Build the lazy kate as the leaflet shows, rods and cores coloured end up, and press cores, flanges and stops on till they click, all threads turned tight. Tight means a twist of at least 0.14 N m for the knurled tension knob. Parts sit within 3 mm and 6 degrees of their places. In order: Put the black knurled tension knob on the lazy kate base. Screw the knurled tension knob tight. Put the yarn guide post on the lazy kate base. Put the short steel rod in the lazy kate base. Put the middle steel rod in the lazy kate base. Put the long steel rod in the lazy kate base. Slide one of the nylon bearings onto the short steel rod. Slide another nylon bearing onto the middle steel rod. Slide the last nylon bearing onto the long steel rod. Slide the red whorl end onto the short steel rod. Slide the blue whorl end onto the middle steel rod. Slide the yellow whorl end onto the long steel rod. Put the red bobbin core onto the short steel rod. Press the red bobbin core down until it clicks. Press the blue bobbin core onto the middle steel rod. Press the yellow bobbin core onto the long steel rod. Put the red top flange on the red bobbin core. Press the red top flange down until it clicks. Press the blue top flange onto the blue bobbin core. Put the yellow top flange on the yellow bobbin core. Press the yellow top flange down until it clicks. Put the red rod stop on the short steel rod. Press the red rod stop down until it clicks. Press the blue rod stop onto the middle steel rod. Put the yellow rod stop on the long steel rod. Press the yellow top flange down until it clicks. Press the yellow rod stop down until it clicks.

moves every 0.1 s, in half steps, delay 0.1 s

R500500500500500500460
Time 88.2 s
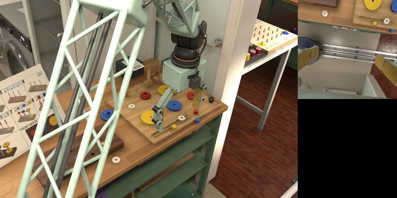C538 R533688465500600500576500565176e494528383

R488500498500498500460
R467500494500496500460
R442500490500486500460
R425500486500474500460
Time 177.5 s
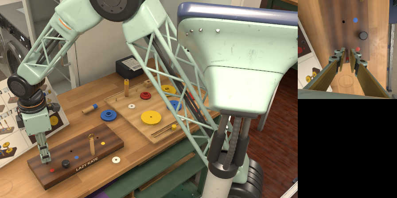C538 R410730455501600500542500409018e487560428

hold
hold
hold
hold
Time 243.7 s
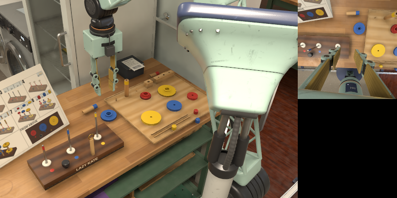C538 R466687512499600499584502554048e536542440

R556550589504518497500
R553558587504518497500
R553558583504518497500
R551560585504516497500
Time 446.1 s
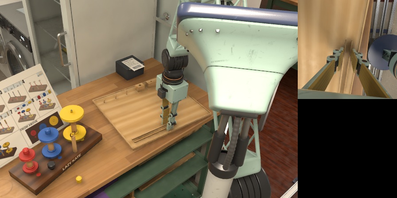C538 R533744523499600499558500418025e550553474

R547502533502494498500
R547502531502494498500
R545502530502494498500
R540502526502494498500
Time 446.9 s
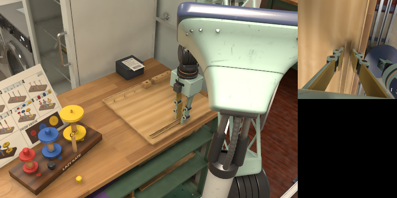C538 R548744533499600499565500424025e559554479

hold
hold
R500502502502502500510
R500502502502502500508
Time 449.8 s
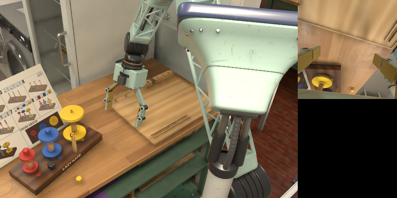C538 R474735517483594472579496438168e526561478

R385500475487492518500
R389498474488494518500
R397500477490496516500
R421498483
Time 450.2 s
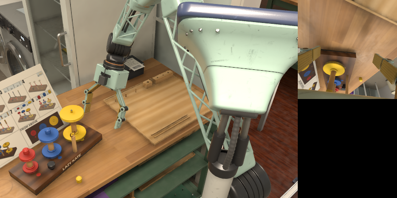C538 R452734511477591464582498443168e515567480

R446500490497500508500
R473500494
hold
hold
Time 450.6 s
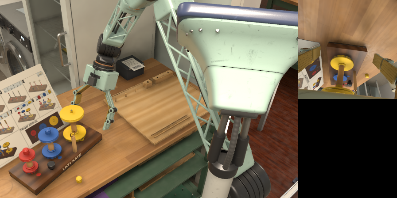C538 R444734510475590463582499443168e511569480

hold
R495512495
R490526489
R485542482
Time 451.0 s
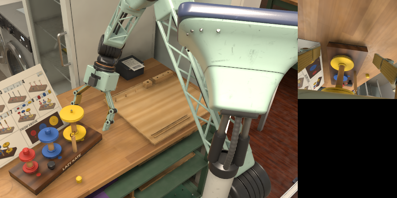C538 R443737509474589463582500443168e510570481

R487546478
R487540480
R492528487
R495512495
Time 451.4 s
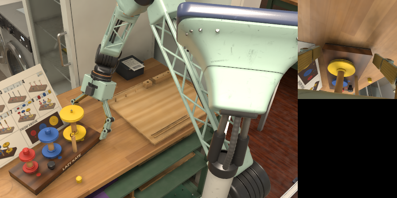C538 R441745505474589463582500443168e506573483

hold
hold
R502500500500500500460
R500500500500500500460
R500500500500500500460
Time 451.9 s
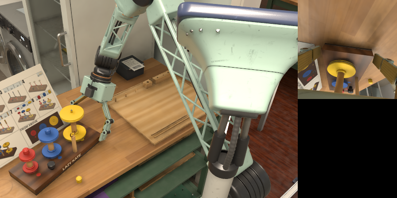C538 R441745505474589463582500443167e505574483

R500500500500500500460
R500500500500500500460
R500500500500500500490
R500500500500500500490
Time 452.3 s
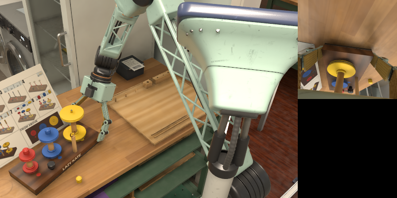C538 R441745505474589463582500443149e505574483

R500500500500500500490
hold
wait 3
R508500499498502500500
R516500498498504500500
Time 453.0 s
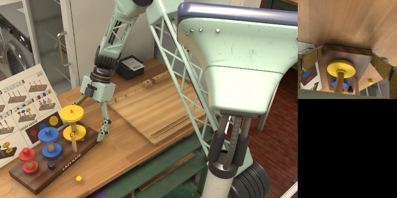C538 R441745505474589463582500443149e505574483

R525500494500508500500
R535500493500510500500
R544500494500512500500
R546500495500510500500
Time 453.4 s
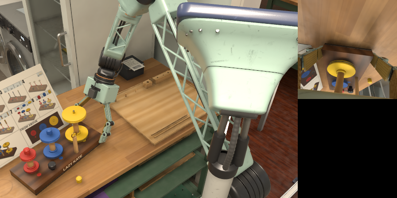C538 R445745503471589464579501438149e509571482

R552500494500512498500
R552500496500512500500
R554500496500510498500
R554500496502510498500
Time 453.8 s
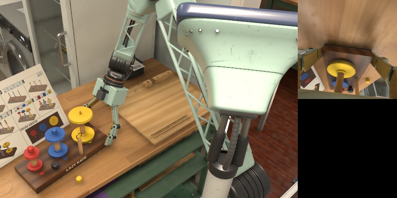C538 R454746502467588466573500431149e515568482

R552498494502510498500
R550498495502508498500
R544498498502506498500
R540498496502506498500
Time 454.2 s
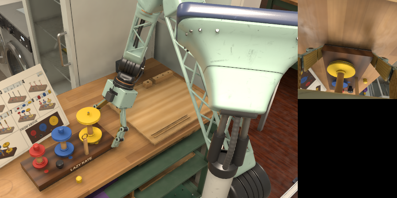C538 R461746500465589469567500426149e520565481

R536498497502504498500
R528498500502502498500
R518498501
R514498502
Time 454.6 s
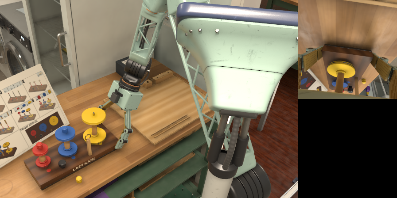C538 R465746499464588470564500423149e523564481

hold
hold
R505498503
R500500502502496500518
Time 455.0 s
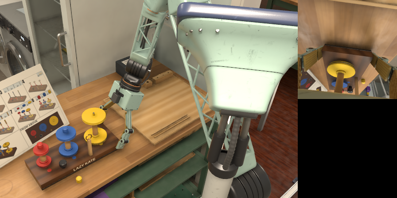C538 R466746499465589470564500423149e523564481

R498500502
hold
hold
hold
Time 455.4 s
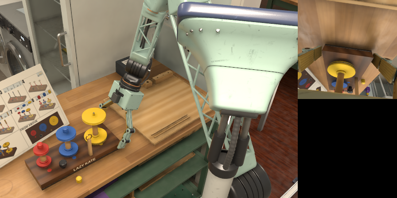C538 R466745499465589471565500424167e523564480

hold
hold
hold
hold
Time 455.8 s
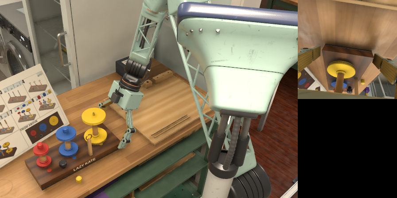C538 R466746499465589471565500424167e522564480

hold
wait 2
R507484505
R514466510
R520448515
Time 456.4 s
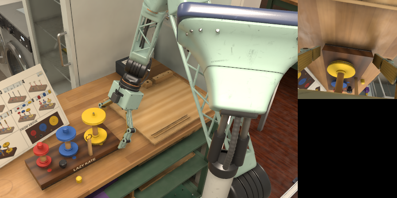C538 R467744500465589471565500424167e525562479

R521442519
R518424515
R512406510502496500460
R505394505508486499460
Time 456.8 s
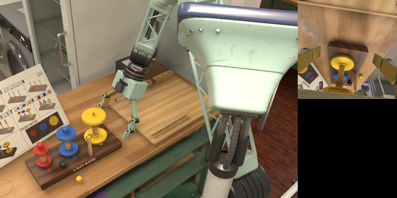C538 R471730503465589471565501424167e533554469

R502392502512476500460
R500398498514470500460
R499406494516466502460
R493412491516464502460
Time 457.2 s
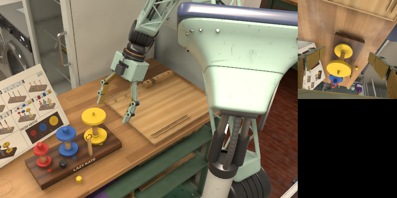C538 R471708503469592474576508436128e540545452

R492414485516464500460
R486418474516464500460
R480428459516464500460
R471452442516464500460
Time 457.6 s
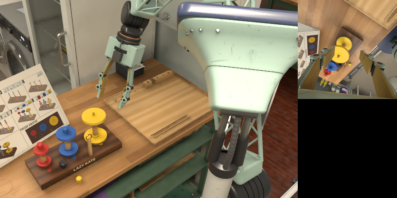C538 R469690499475595479590515459072e545539437

R465480428514464498471
R462510423512462498500
R465530426512462498500
R467544430512462498500
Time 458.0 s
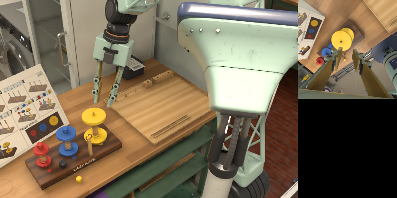C538 R462688485482597485598516485036e544537428

R467548430512464498500
R468552432510464499500
R468552434510464499500
R468552434510462497500
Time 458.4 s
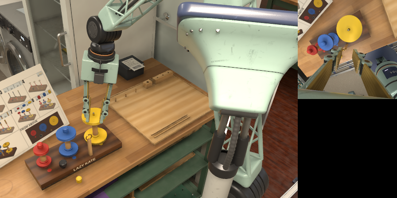C538 R456698471488599490598513513036e537538425

R468552434510462497500
R470554436508462497500
R473558437507464495500
R471562440507464495500
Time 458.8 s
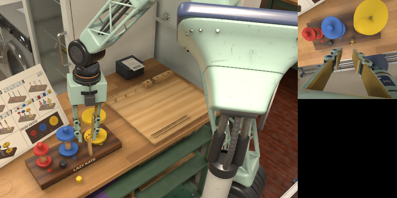C538 R449709458494600495591508540036e526541422

R471568442505464495500
R476576447503468495500
R479582455504474497500
R485572470502484500500
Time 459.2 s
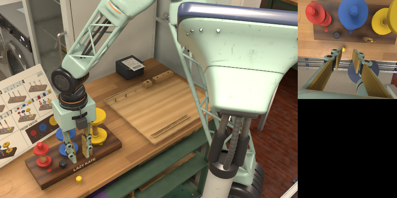C538 R444724446500600500579500561036e510546421

R494550487
R500526498
hold
R500498500498500500500
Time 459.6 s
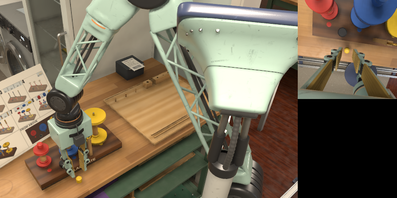C538 R443733443500600500576500565036e504549422

hold
hold
R500514498
R501530496
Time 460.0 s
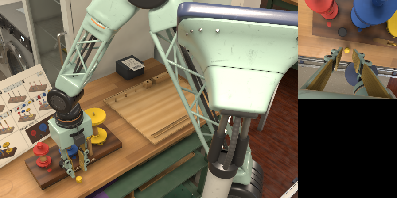C538 R443733443500600500576500565036e503550422

R501546496
R502550498
R500544500
R500530500
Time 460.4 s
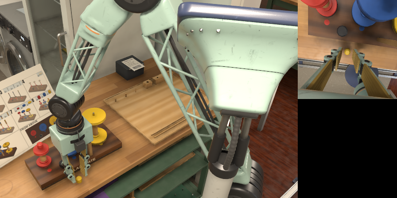C538 R443742442500600500576500565036e495554425

R502514500
hold
hold
R498498500500500502463
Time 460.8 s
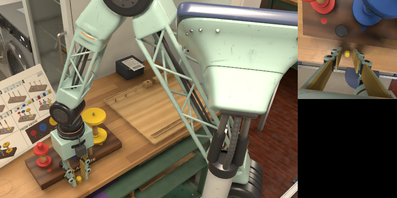C538 R443745442500600500576500565036e494555425

hold
R500500500500500500500
hold
hold
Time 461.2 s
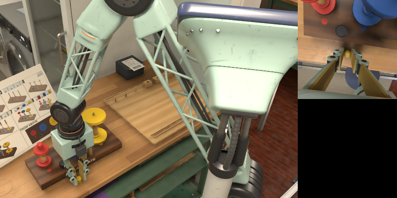C538 R443745442500600500576500565021e494555425

hold
hold
hold
R500480500
R500456500
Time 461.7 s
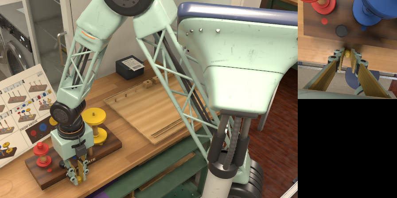C538 R443744442500600500576500565020e495554425

R500422502
R501404506
R504388512
R503386520
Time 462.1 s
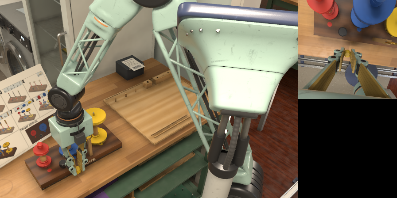C538 R443725444499600500576501565020e511546420

R503388532
R504394544
R507404562
R508416580502502498500
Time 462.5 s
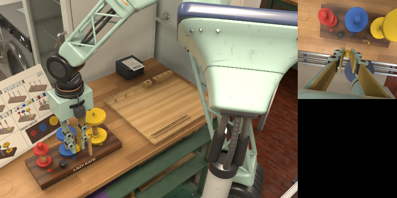C538 R444703452499600499576501565020e526540418

R508440598
R512460609
R513480617
R513488617
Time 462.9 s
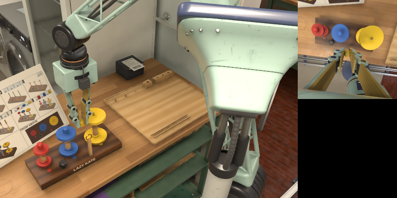C538 R446693473499600498577502564020e529540425

R511500616
R512510607
R508522580
R505526548
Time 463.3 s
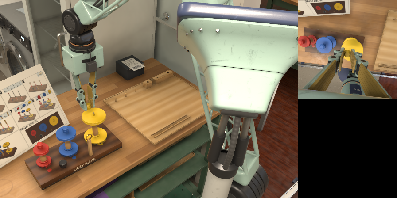C538 R449694494500600498577502564020e526543435

R501520520
R501508506504500499500
hold
R500502500
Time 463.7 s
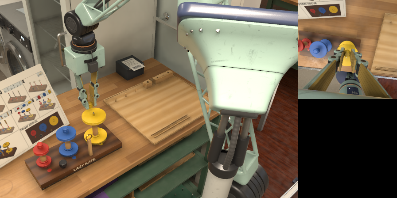C538 R449696496500600500577500564020e525544436

hold
hold
hold
R500502500
hold
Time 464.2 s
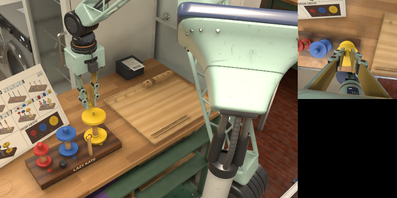C538 R449697497500600500577500564020e524544437

hold
hold
R501502496
R507504491
R514504484
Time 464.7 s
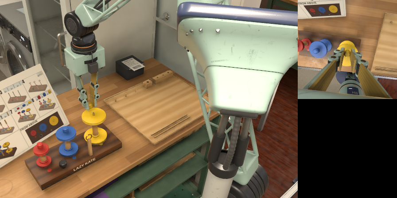C538 R449697496500600500577500564020e525544436

R517504479
R515504482
R512506488
R505508495
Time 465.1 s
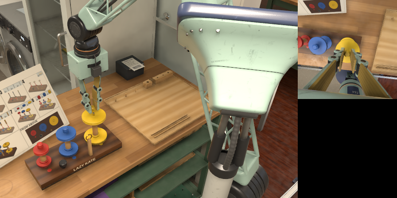C538 R452698492500600501577500564020e527543434

R502512498
R500516500
R500516500
R498516500
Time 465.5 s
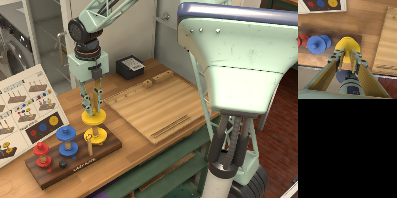C538 R453701492500600500577500564020e526543435

R498514500
R498510500
hold
hold
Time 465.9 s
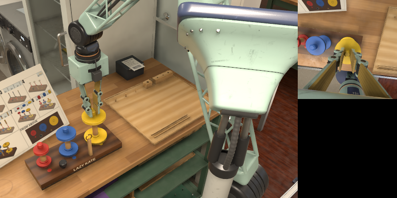C538 R452703492500600500577500564020e525544436

R500504500500500500511
hold
hold
hold
hold
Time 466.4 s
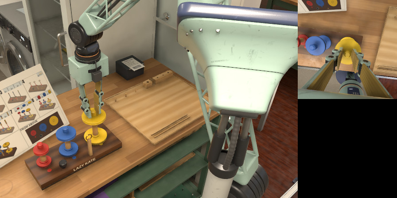C538 R452703492500600500577500564031e524544436

hold
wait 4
R500498500
hold
hold
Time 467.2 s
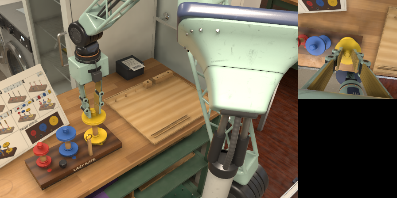C538 R452703492500600500577500564031e525544436

hold
R500502500
R500504500
R500506500
R500508500
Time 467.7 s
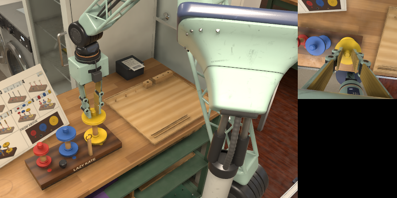C538 R452704492500600500577500564031e524544436

R500510500
R500508500
hold
hold
R500512500
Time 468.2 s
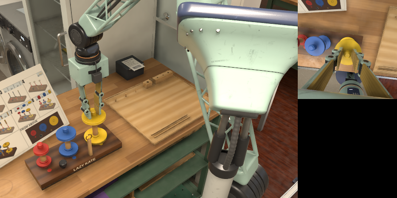C538 R452704492500600500577500564031e524544436

R500518500
R500522500
R500526500
R500532498
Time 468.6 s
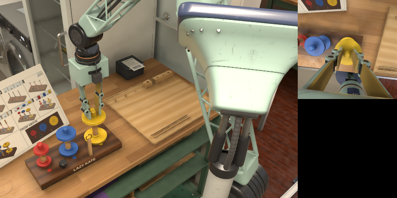C538 R452705492500600500577500564031e523544437

R500536500
hold
hold
R502528500
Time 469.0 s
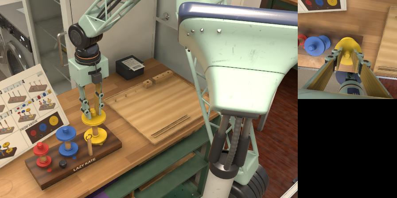C538 R452705492500600500577500564032e523544437

R502518500
R502512500
R500506500
R500504500
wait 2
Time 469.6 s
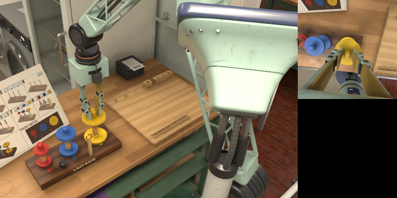C538 R452705492500600500577500564031e524544437

R500488498
R500472498
R502462498
R500466500
R500480500
